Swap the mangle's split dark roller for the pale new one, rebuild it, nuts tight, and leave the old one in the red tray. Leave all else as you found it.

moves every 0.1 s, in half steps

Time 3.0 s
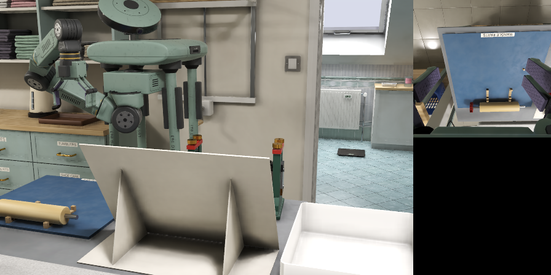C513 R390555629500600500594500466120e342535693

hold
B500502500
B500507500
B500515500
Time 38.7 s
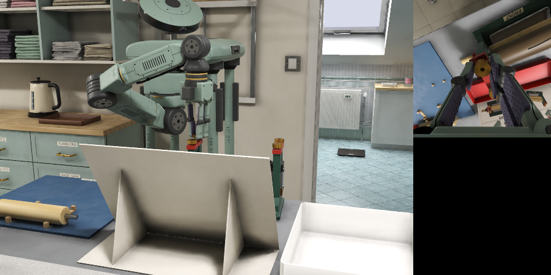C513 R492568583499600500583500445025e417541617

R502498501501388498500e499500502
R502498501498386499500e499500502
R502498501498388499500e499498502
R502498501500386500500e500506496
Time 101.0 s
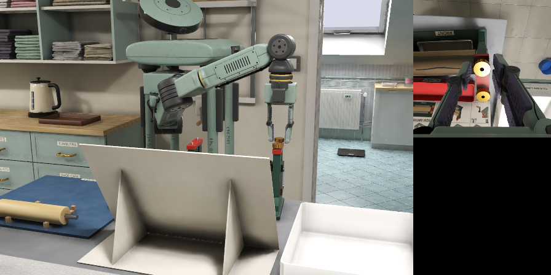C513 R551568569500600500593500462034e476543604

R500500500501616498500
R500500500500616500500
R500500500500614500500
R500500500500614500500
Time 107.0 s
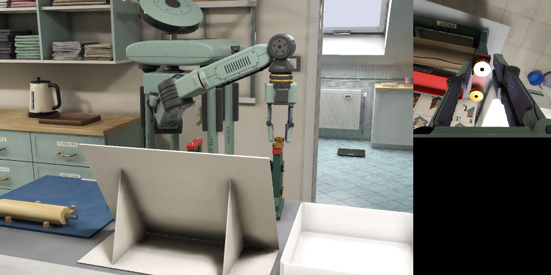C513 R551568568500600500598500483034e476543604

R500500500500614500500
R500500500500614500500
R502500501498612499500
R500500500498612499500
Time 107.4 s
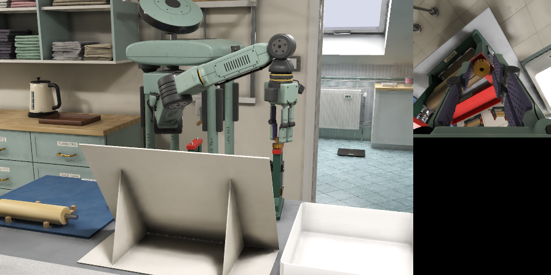C513 R551568569500600500550500414034e475540605

R500500500501614498500
R500500500501614498500
R500500500500614500500
R500500500500612500500e500494504
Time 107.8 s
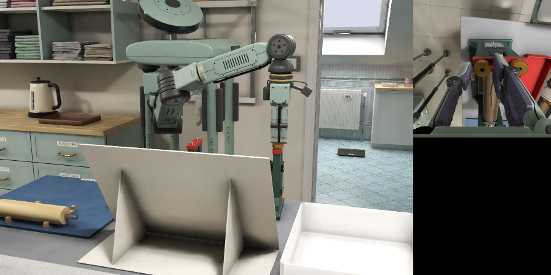C513 R551568569500600500466500406034e474538606

R500500500500614500500
R498498499500612500500
R500498500500616500500
R500500500501616498500
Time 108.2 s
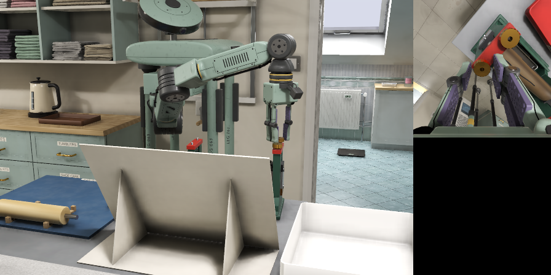C513 R551568569500600500406500466034e474535607

R500500500500612500500
R500500500500614500500
R502500501500614500500e498494503
R500500500500612500500e499502497
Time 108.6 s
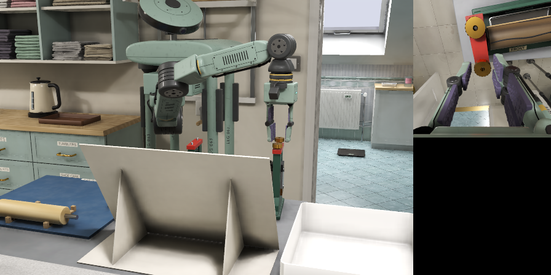C513 R551568569500600500413500549034e474533609

R500500500500616500500
R498500499500610500489e500500500
R500500500500576500500
R500502500500530500500e500508496
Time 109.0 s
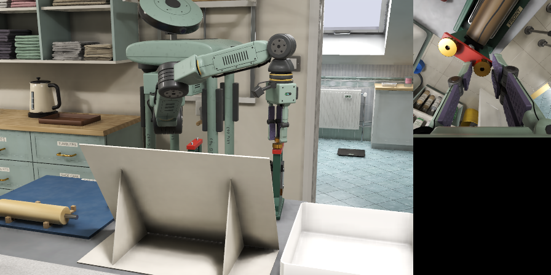C513 R551568568500600500470500596028e474533609

hold
hold
R500500500501500498497
R500500500501496498500
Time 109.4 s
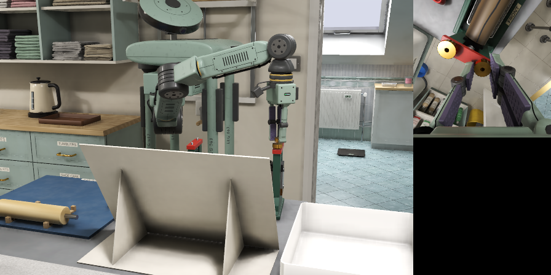C513 R551568568500600500473500596025e474534608

R500500500500460500500
R500500500499414502500
R500500500500392500500
R500500500500388500500
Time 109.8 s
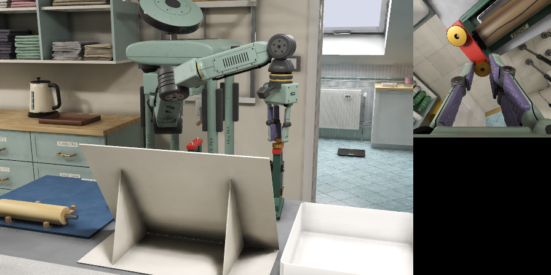C513 R551568568500600500436500577025e474536607

R500498500500384500500
R500498500500388500500
R500498500500386500500
R500498500500388500500
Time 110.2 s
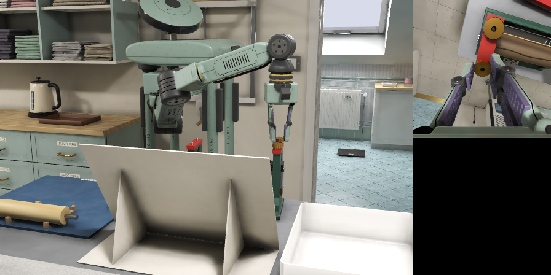C513 R551568569500600500400500500025e475539606

R500498500500386500500
R500498500500384500500
R500498500498384499500
R500498500498386499500
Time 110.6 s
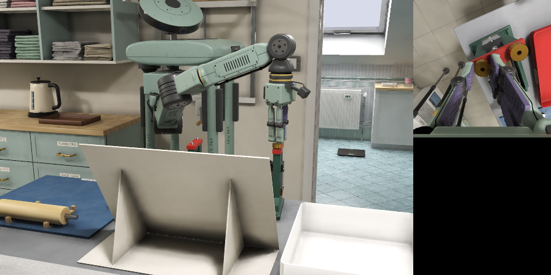C513 R551568569500600500445500416025e475541604

R501498498500388500500
R501498498500386500500
R501498498500386500500
R501498498500388500500
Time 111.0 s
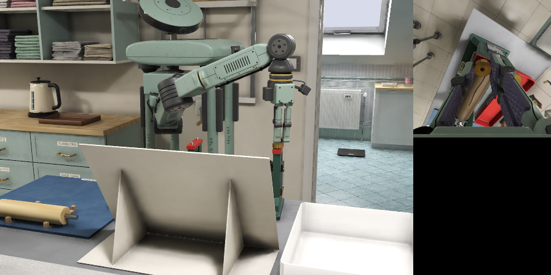C513 R551568569500600500529500404025e476543604

R501498498498388499500
R501498498498386499500e497496501
R501498498500384500500
R503498499500386500500
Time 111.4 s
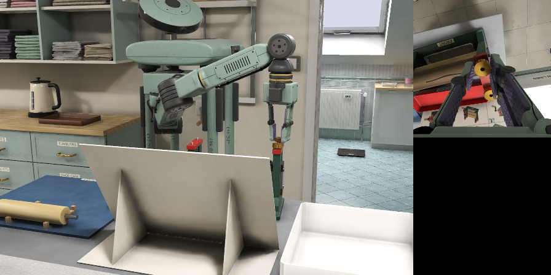C513 R551568569500600500586500450025e476543603

R502498501500386500500
R502498501498386499500
R502498501500386500500
R500500500500390500500
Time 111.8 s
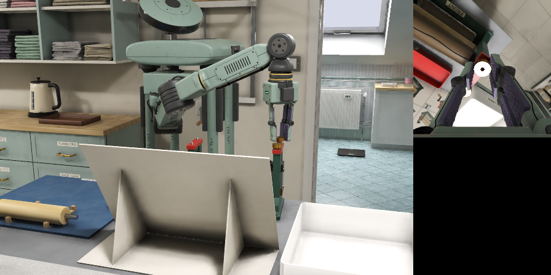C513 R551567569500600500589500545025e477545603

R500502500500426500500
R500500500500470500500
hold
hold
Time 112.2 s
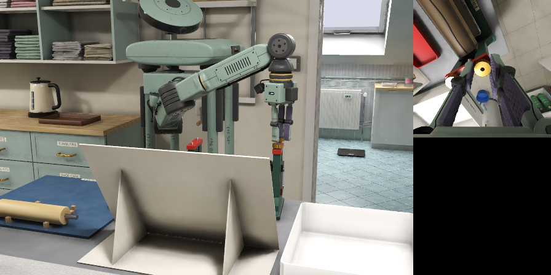C513 R551568568500600499570500571025e477545603

hold
R500496500
R500492500
R500490500
R500490500
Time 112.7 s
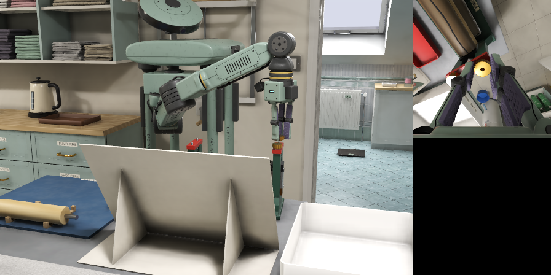C513 R551566568500600500570500571025e477545603

hold
R500498500
R500498500
hold
R499498502
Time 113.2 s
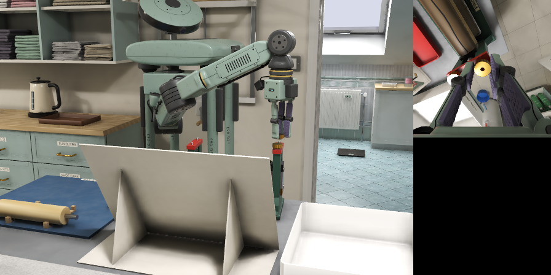C513 R551565568500600500570500571025e478544603

R484484507500512500500e483482506
R462464512500526500500e462466510
R430464524501546498500e424470506
R403480533501564498500
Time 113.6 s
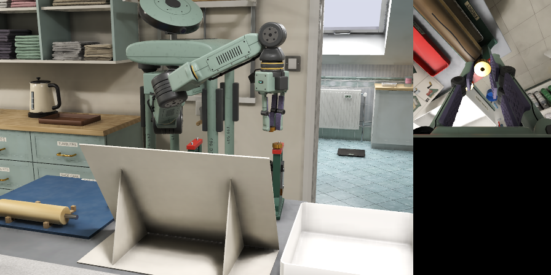C513 R545560571500600499580500560025e468539605

R385492536502576501500
R381496539502578501500
R378498541503582499500
R377498543503582499500
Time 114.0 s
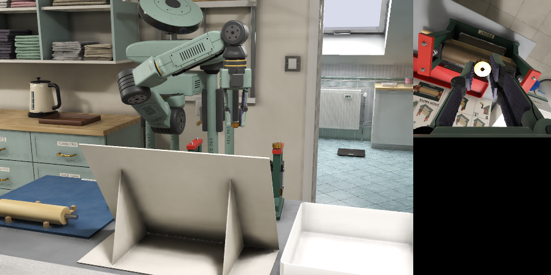C513 R517559580501600499600499500025e440537609

R375498542504582500500
R377498543504584500500
R380502541502582501500
R378506541502582501500e398486593
